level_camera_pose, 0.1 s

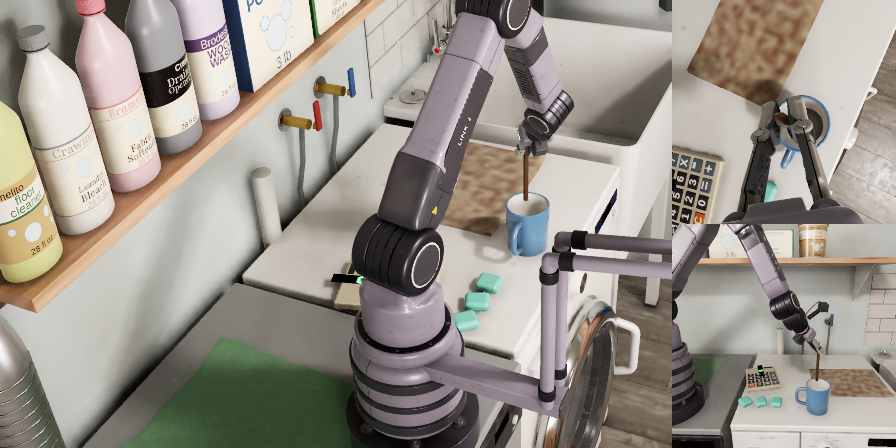R 231 969 1523, -8 76 64, 99 0 13, 7. Camera 1182, -6 58 81, 99 11 0
R558742631492576564599500513007

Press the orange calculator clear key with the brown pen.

R559753632494576564599500510000
